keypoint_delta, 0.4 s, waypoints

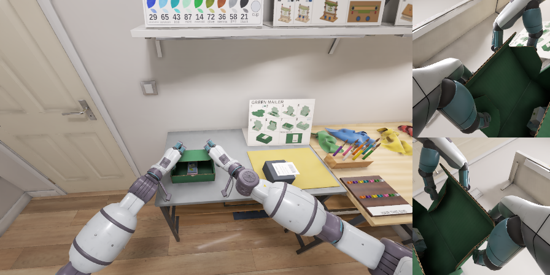R 27 576 526, -24 55 80, -57 -75 35, 32, tips 20 32 153, 29 86 155, 6 83 155. L -140 580 515, 12 56 82, -50 75 -44, 34, tips 21 -31 153, 30 -88 154, 6 -83 154. Base. Camera 1524, 0 67 74, 100 0 0

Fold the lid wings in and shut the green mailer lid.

R497504493515525483487487507t502485500i501513500m500515500 L486504492498508492503503499t500501500i500500499m500499500 B500500500
